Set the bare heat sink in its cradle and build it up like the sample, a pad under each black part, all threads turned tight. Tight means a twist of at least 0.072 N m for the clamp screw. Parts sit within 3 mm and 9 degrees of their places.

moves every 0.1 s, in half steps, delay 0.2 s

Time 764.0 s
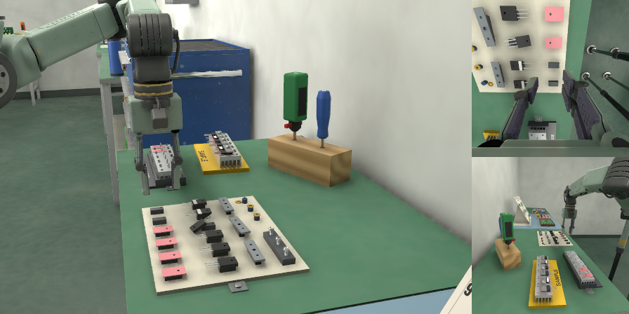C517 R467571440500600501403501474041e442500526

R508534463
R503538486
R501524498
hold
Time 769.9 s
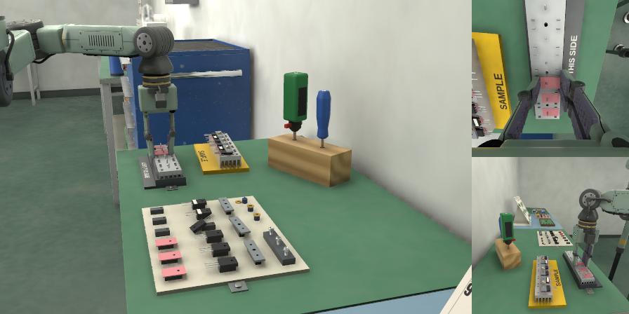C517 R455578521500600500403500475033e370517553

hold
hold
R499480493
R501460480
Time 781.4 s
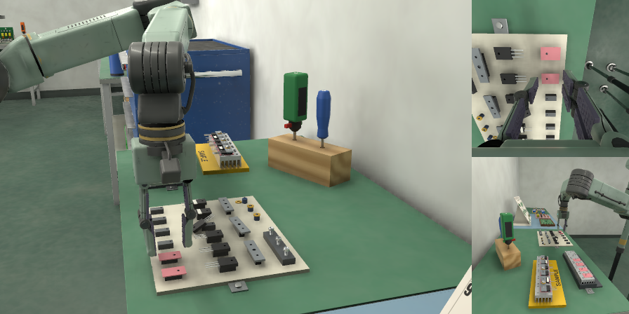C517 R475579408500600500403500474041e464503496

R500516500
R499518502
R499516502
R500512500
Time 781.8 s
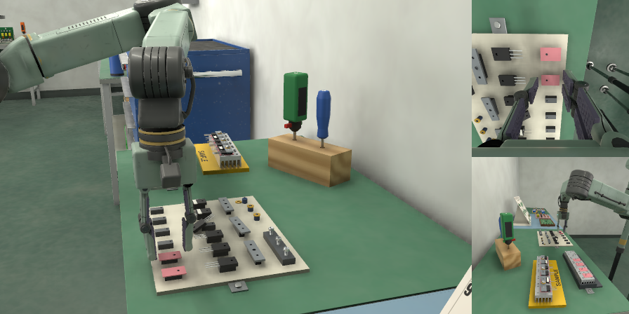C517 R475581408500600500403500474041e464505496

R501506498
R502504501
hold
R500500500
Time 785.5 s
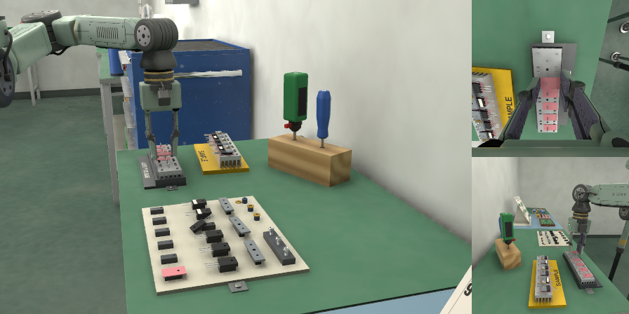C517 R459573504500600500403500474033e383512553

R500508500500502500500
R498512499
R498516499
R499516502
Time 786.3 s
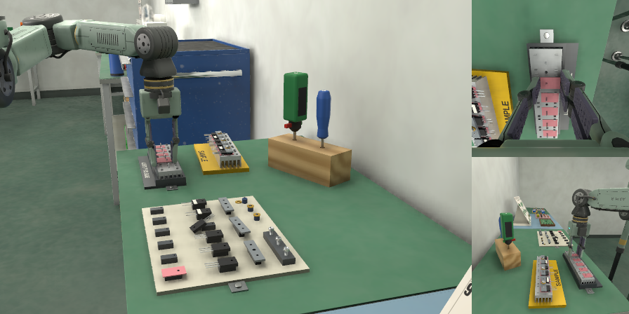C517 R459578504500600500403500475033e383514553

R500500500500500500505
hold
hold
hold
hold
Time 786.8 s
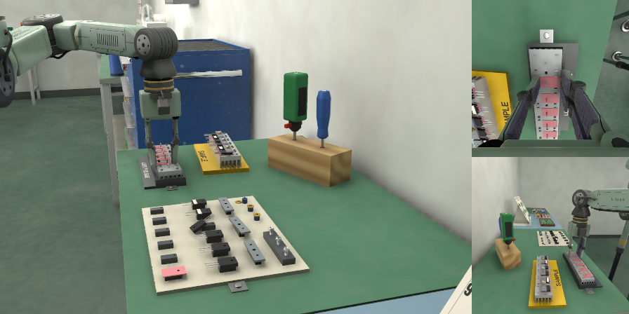C517 R459578504500600500403500475038e383514553

hold
R501480494
R504462484500500500503
R508462454
R513476423
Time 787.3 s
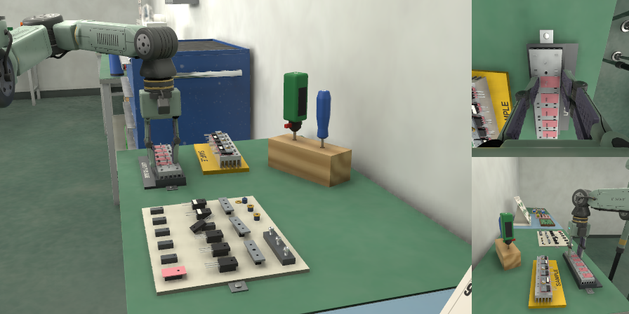C517 R459575503500600500403500475038e384512553

R516488403
R517496396
R516500396
R515500397
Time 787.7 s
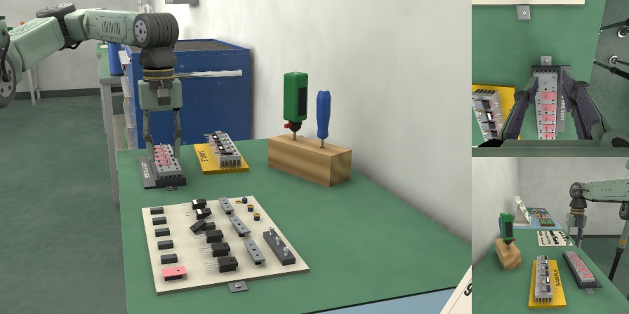C517 R462570487500600500403500475041e402506550

R516500396
R517500396
R516500398
R517500396
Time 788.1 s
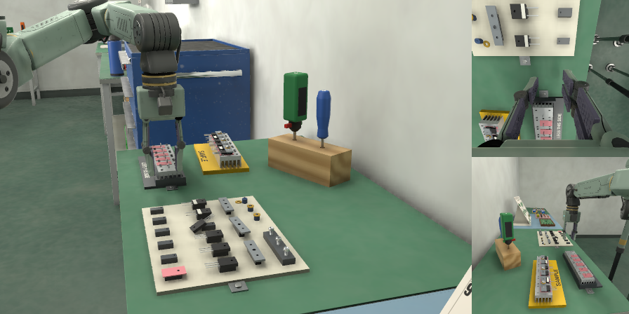C517 R466571464500600501403500475041e424502541

R517500396
R517500396
R517500396e578500419
R516500398
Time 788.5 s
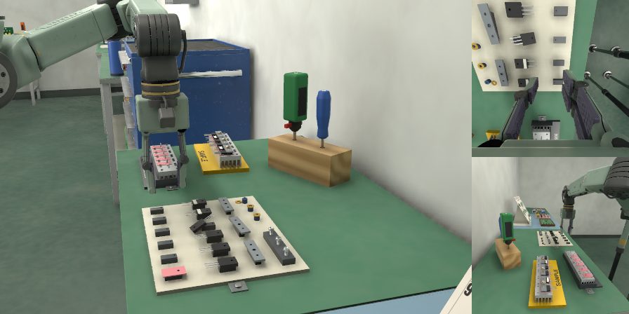C517 R470571442500600501403500475041e444500525

R517500396
R516500396
R516500398
R516504403
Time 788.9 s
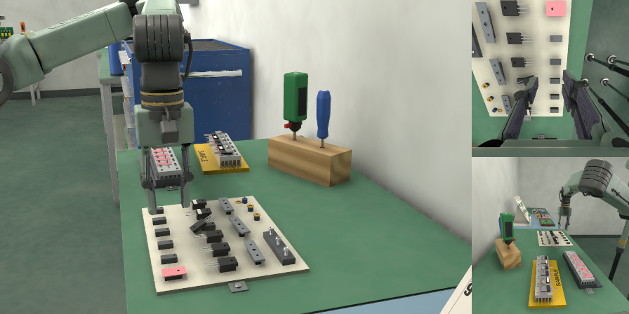C517 R474571420500600501403500475041e458500505

R514516415
R512528434
R508536463
R503536486
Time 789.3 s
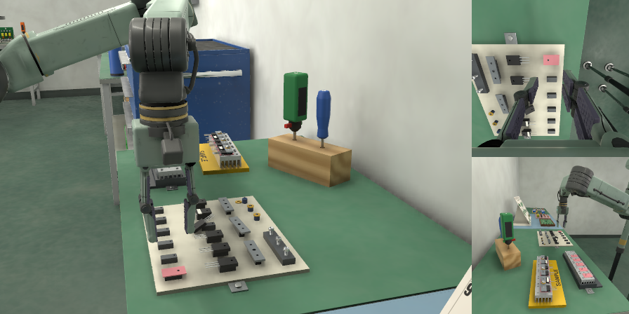C517 R477573400500600501403500475041e466502488

R501522498
R499508502
hold
hold
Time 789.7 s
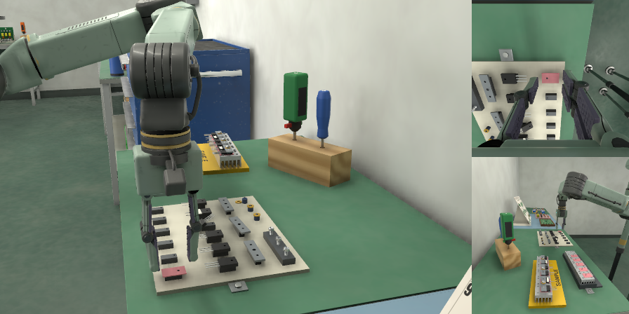C517 R478579397500600500403500475041e467504486

R500506500
R500512500
R500516500
R500518500
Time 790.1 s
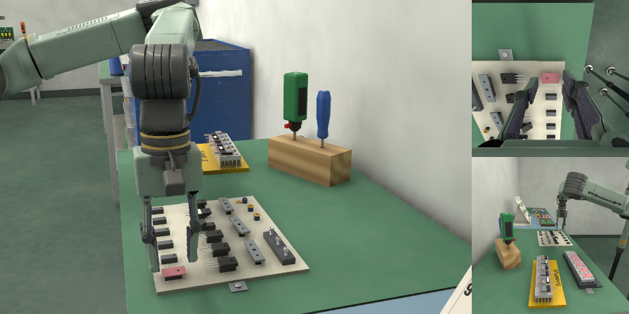C517 R478580397500600500403500475041e467505486

R500518500
R500514500
hold
hold
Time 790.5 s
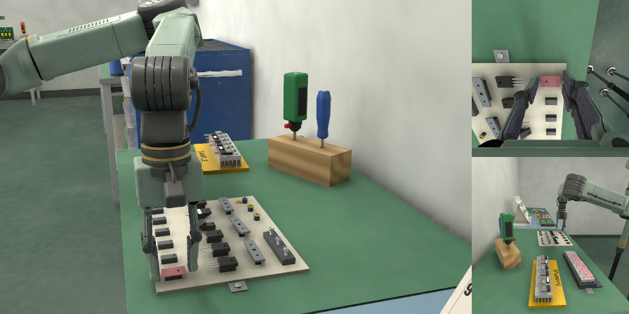C517 R478583397500600500403500475041e468506486

R500500500500500500490
hold
hold
hold
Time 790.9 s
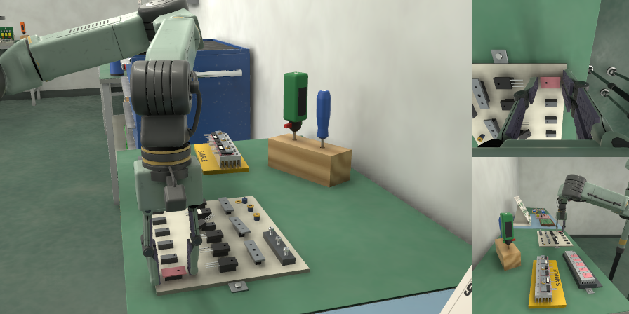C517 R478584397500600500403500475039e468506486

hold
hold
R499478502
R499456506
R496440529
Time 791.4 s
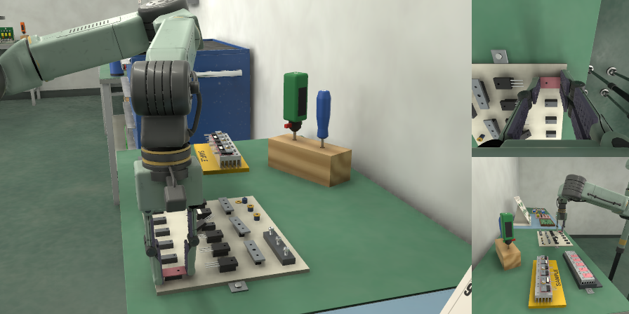C517 R478583397500600500403500475033e468506486

R492440554
R487460581
R485482598
R484498602
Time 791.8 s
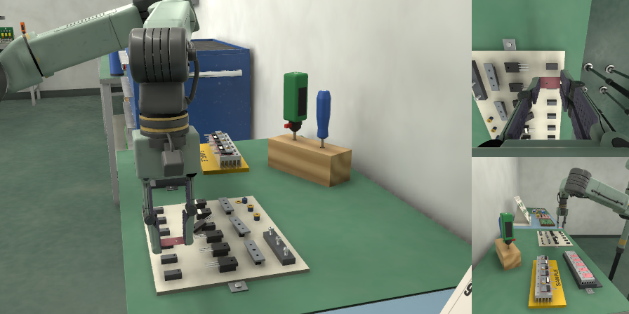C517 R476571405501600500403501475033e462499497

R484500604
R483502606
R484500604
R484502604
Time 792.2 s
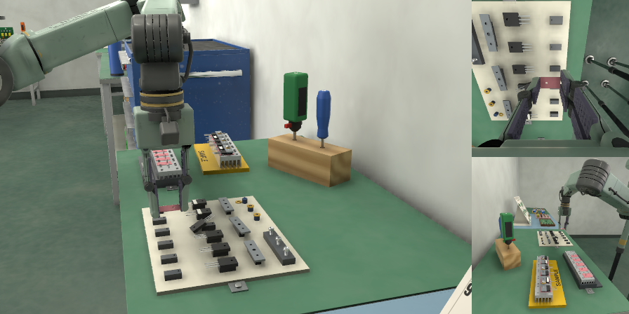C517 R473570428501600500403501475033e450499518

R484500604
R484500604
R484500604e411518569
R484502604
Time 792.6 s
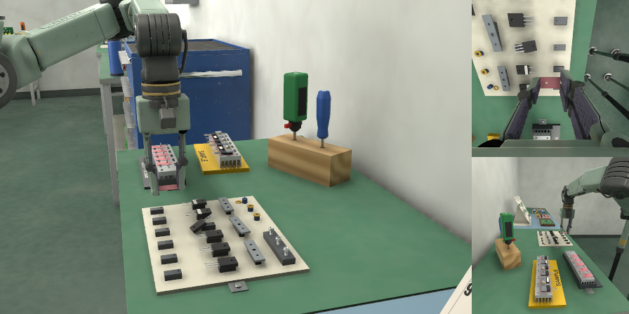C517 R469570450500600499403500475033e431501535

R483502606
R484500604
R484500604
R484502600
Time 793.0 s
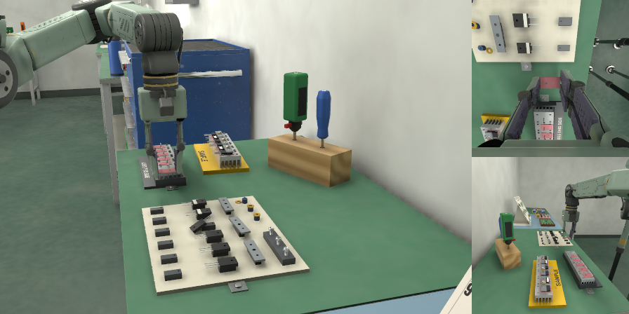C517 R465570473500600500403500475033e410505548

R486506587
R491514565
R495518540
R498514517
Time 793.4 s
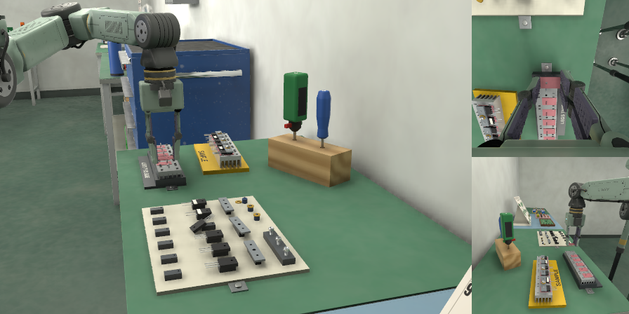C517 R462571493500600499403500475033e392509552

hold
hold
hold
R500502500
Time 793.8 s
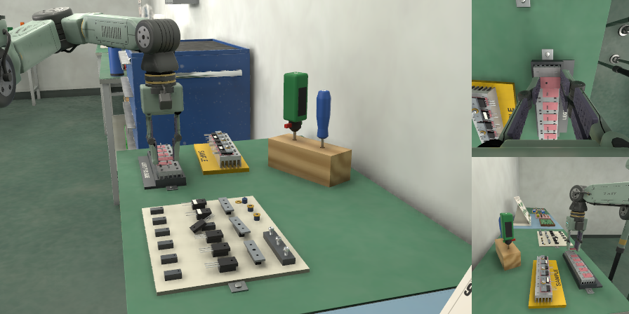C517 R461574496500600500403500475033e390510553

R500506500500498500500
R499512497
R499516497
R500516500
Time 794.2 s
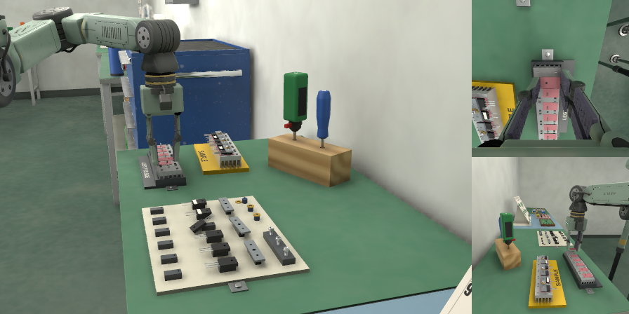C517 R461575496500600500403500474033e391511553

R500514500
R500508500500500500497
hold
hold
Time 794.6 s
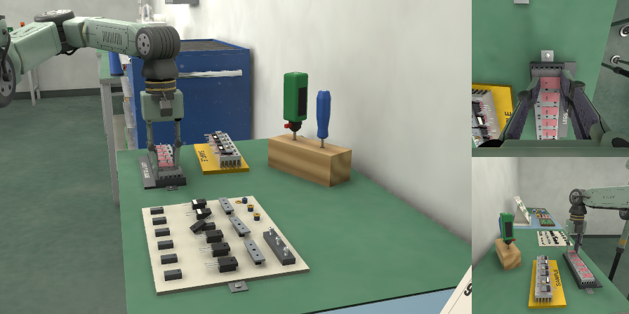C517 R461578496500600500403500474033e391512553

R500500500
hold
hold
R500500500500500500505
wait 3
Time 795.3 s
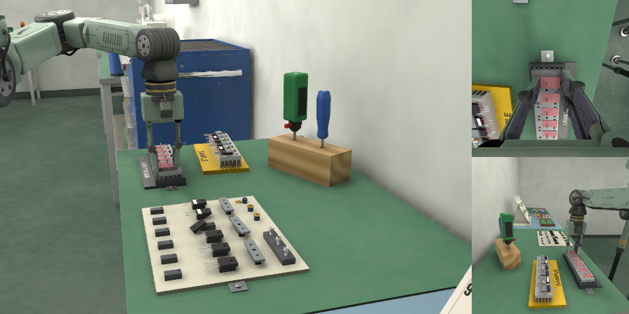C517 R461578496500600500403500474036e391512553

hold
hold
R503480495500496500500
R506462483500490500489
R517462455500472500500
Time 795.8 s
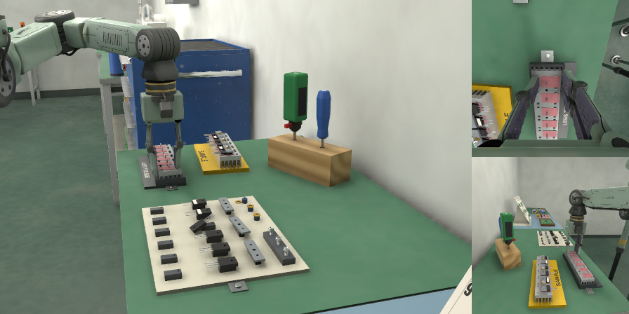C517 R461578496500600500403500474038e391511553

R530476425500454500500
R539488407500442500500
R539496403500440500500
R538500400500438500500
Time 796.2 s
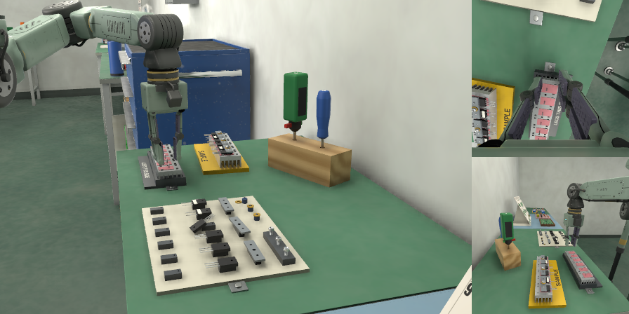C517 R466571484500600500413500451027e406503548

R541500399500436500500
R541500399498436499500e599498443
R540500401498438499500e595516443
R540500401498438499500e588508433
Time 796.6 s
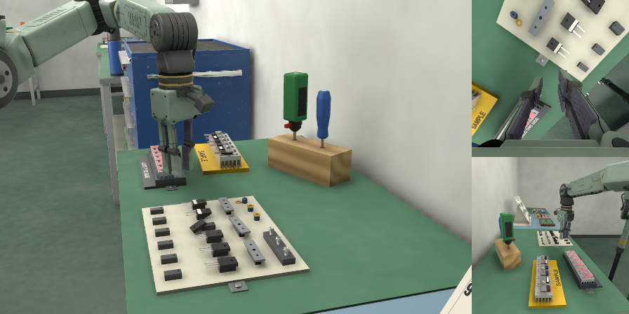C517 R475570463499600501444501417027e429498536

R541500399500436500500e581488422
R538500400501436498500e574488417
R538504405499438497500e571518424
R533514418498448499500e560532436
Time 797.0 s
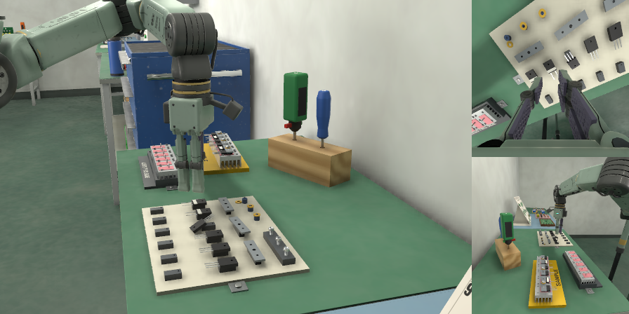C517 R484570442499600501487501401027e447498520

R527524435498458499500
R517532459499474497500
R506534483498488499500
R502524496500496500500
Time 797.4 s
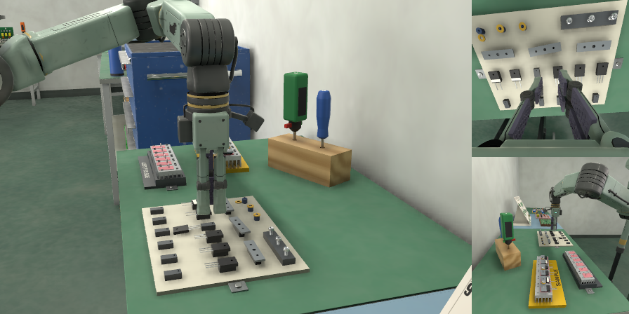C517 R490574425499600500523501403027e458502508

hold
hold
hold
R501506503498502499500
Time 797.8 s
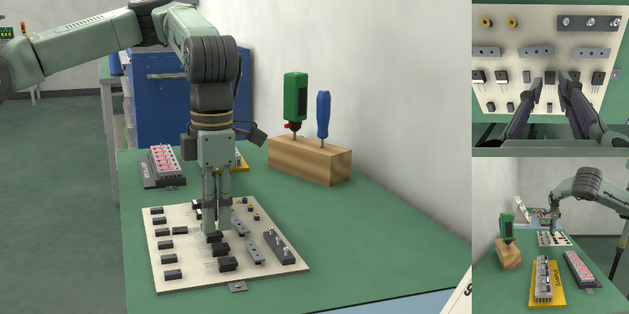C517 R491578424499600501526501403027e459504507

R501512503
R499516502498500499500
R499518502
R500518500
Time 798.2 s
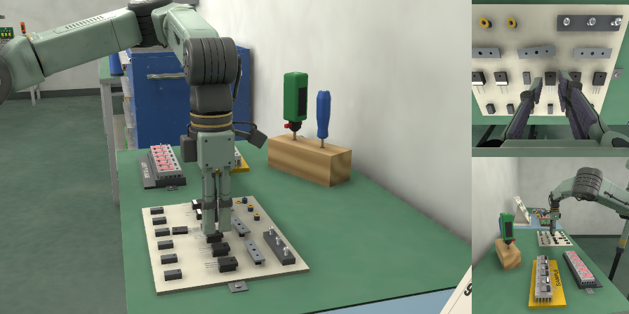C517 R491580424500600500525500403027e458505508

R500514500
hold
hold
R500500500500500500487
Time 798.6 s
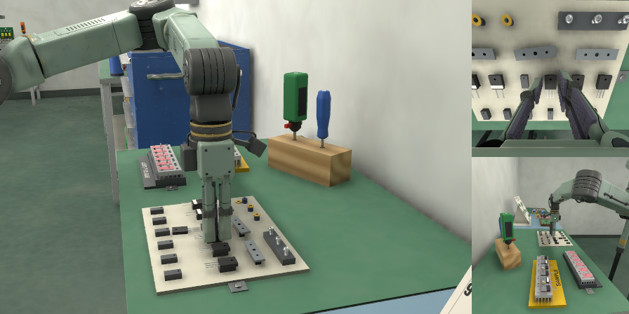C517 R491583425500600499525499403027e459506508

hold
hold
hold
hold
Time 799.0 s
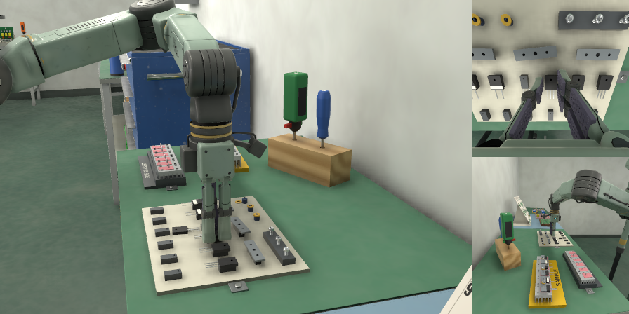C517 R491583425500600499525499403020e459506508

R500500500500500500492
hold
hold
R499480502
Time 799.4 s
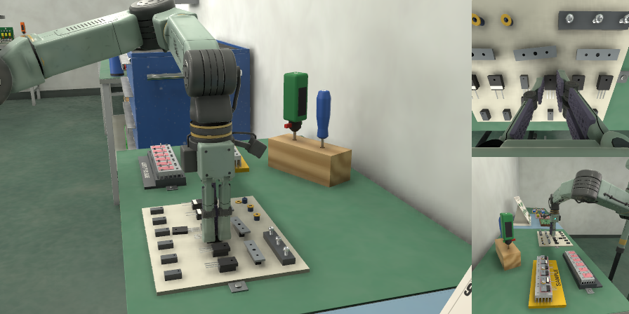C517 R491583425500600499525499403020e459506508

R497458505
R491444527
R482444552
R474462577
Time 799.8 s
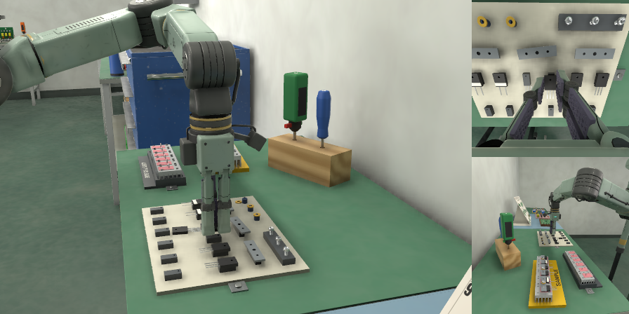C517 R490577426500600499525499403019e456502510

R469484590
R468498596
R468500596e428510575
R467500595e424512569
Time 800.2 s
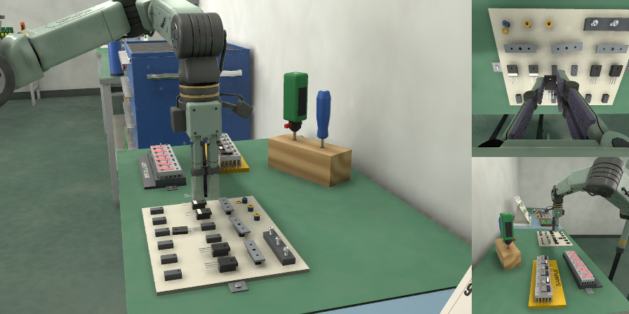C517 R484570443501600499525499403019e442499526

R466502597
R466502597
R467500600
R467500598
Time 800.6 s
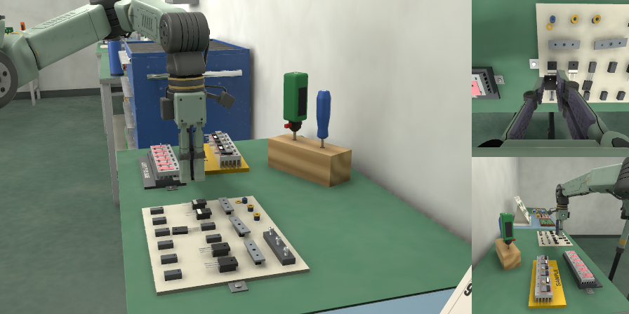C517 R477570463501600499525499403019e424501540

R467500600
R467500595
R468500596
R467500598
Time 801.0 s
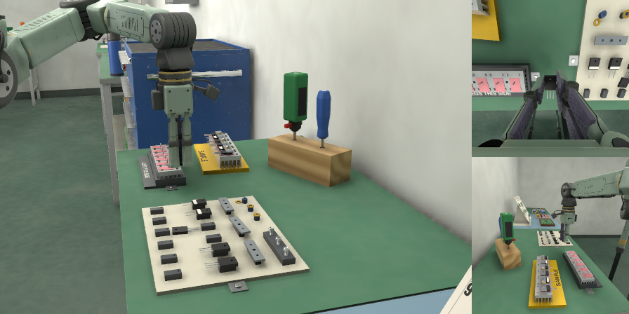C517 R469570485501600499525499403019e402503549

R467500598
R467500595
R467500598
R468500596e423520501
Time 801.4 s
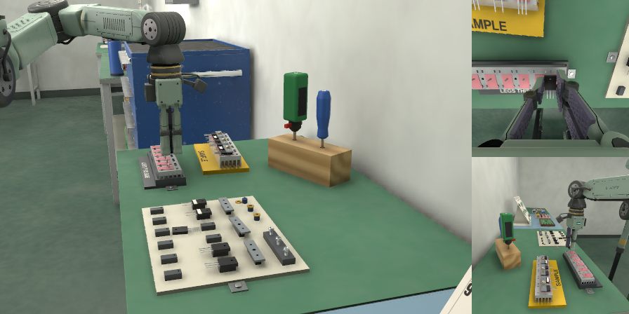C517 R462570506500600499525499403019e381506552

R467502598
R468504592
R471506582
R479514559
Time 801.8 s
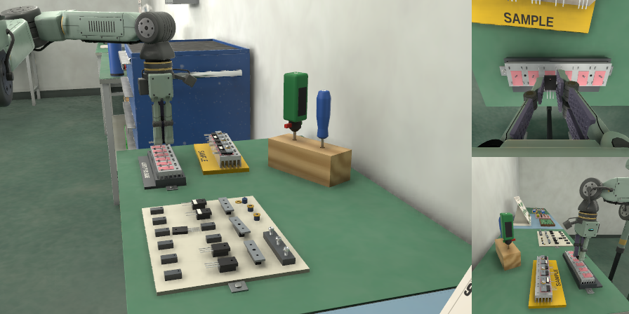C517 R454570526500600499525499403019e366510551

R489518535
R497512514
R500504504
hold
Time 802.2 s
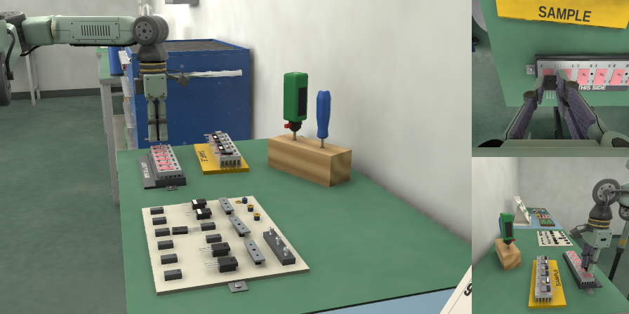C517 R450573537500600499525499403019e361512551

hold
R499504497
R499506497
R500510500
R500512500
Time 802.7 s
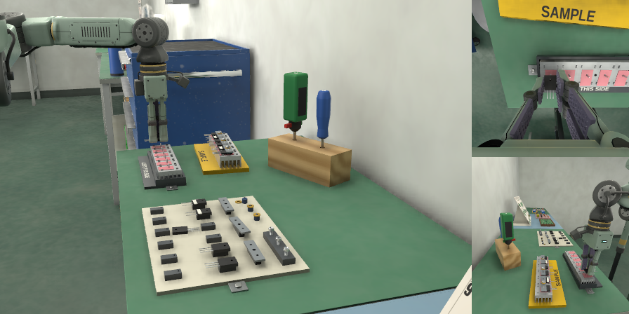C517 R450574537500600499525500403019e361513551

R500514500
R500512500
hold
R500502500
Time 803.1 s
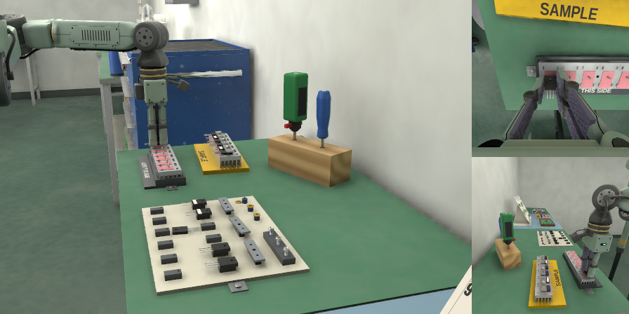C517 R450577537500600499525499403019e361514551

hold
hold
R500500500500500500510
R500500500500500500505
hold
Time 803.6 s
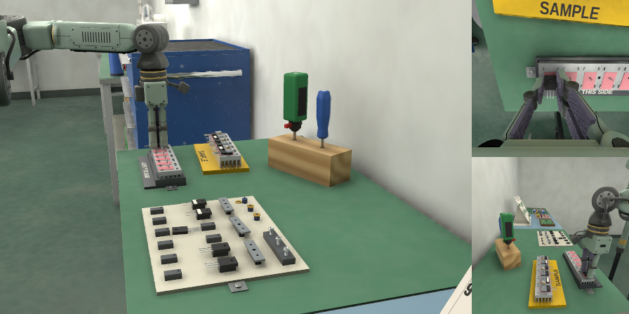C517 R450577537500600499525499403019e361514551

hold
hold
hold
R503482495
R506466483
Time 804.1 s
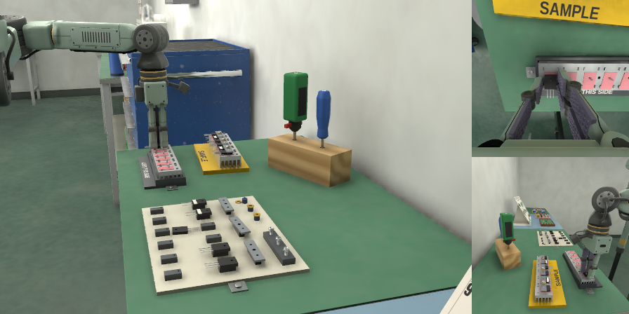C517 R450577537500600499525499403025e361514551

R518466453500500500503
R530478425
R536488408
R536496404
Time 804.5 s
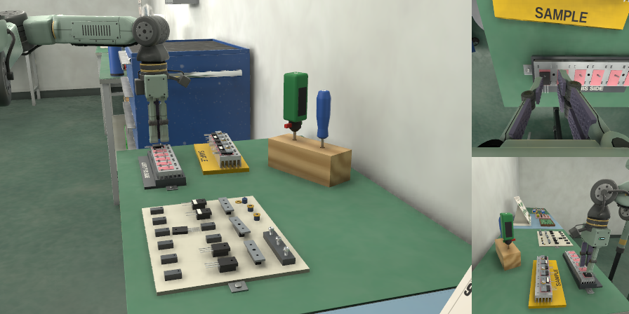C517 R453571531500600500525500403027e367510551

R535500406
R537500402
R537500402e590492495
R537500402e595494490
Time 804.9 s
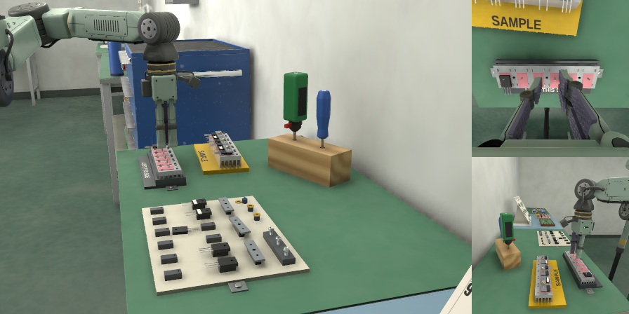C517 R461570511500600500525500403028e383506552

R537500402
R537500402
R537500402
R537500402
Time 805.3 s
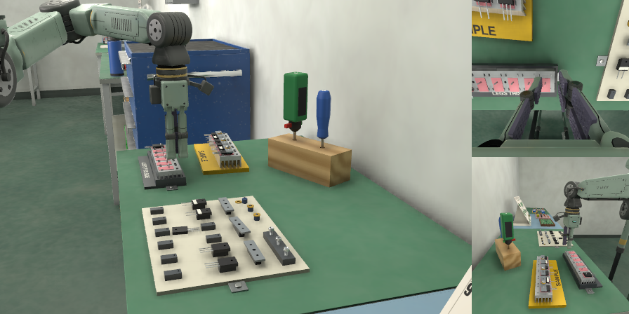C517 R469570490500600500525500403028e404504549

R536502404
R534504407
R531514419
R526524437501500498500
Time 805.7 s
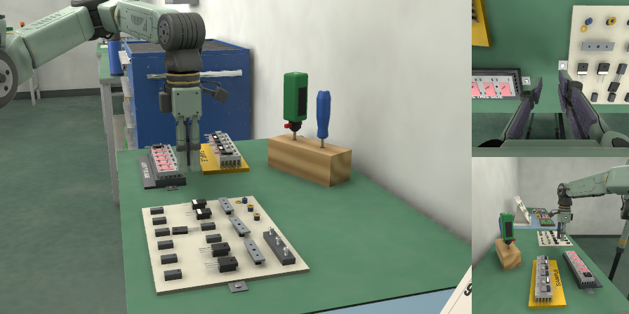C517 R477571469500600500525500403028e425501539

R514532464
R506532485
R501522498
hold
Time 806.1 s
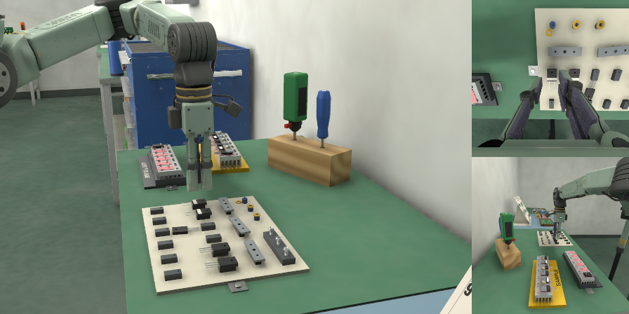C517 R482576458500600501525501403028e435503533

hold
hold
R500506500
R500512500
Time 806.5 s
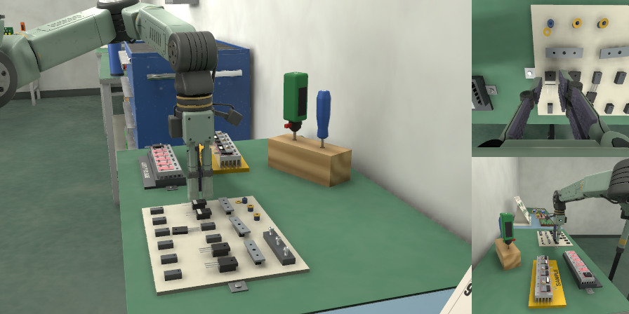C517 R482578458500600500525500403028e435503534

R500516500
R500518500
R500516500
R500512500e503518504
